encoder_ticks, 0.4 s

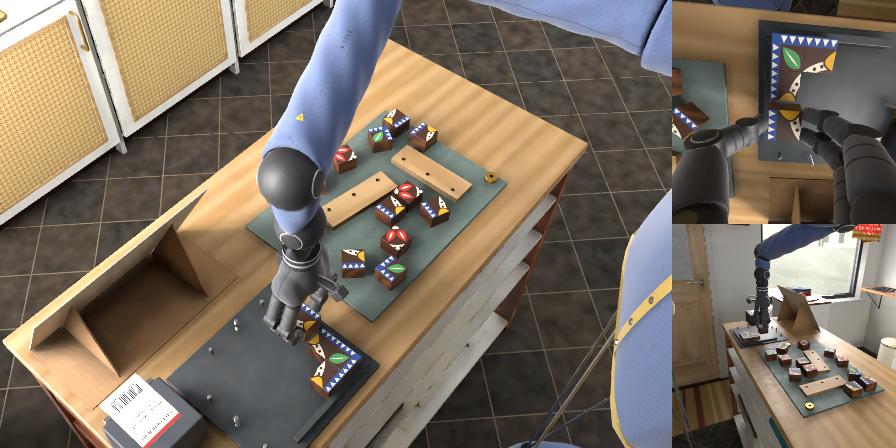R joints 89 20 -109 109 -72 -8 109, 641 9 90, 1 1 -100, 36 93 1, 39, tips 0 -31 176, 15 31 178, -15 30 178. Torso joints 841. Base. Camera 396 609 1189, 18 -58 -79, -95 -31 1
3061,2277,809,3289,1231,1961,3290,39,0,-31,176,15,31,178,-15,30,178,841,0,0,2048

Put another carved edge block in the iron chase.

3053,2276,805,3282,1236,1954,3284,24,0,-18,172,15,21,175,-15,19,175,841,0,0,2048
